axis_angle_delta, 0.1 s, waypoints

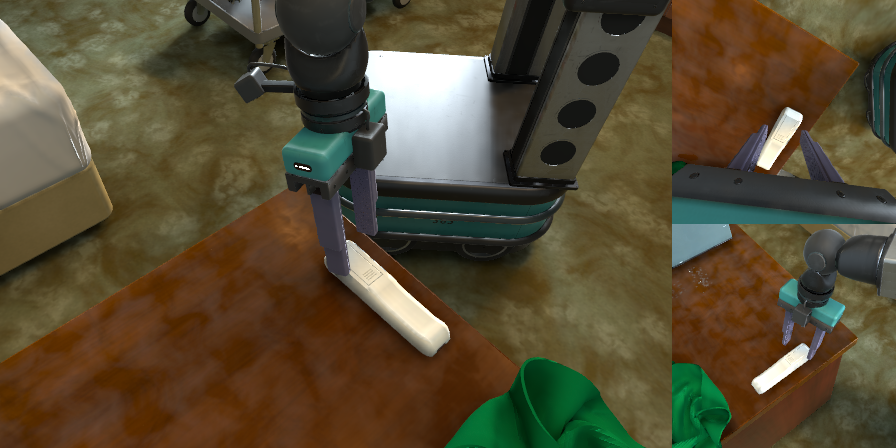R 213 631 58, -16 16 -97, -43 -90 -8, 60. Camera 231 1012 561, 1 -63 -78, -100 -5 3

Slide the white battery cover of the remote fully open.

position: -1.2 1.4 -0.1; rotation: -0.04 -0.44 0.90 25.4; gripper: 5.4
